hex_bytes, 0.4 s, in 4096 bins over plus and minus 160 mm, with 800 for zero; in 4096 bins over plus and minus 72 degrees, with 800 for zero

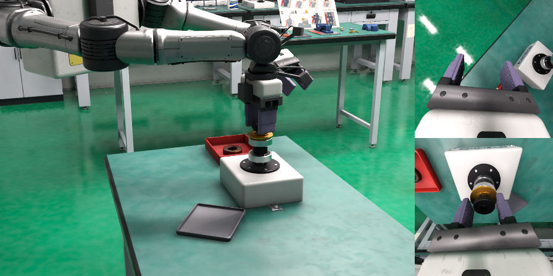R 109 360 1135, 0 100 0, 40 0 -92, 47. L 227 333 1376, 59 60 -53, -67 0 -75, 72. Base. Camera 521, -1 33 95, 100 2 0

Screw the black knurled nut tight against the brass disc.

8007FF8007FA7FD2C48038008008008008008003CE800800800
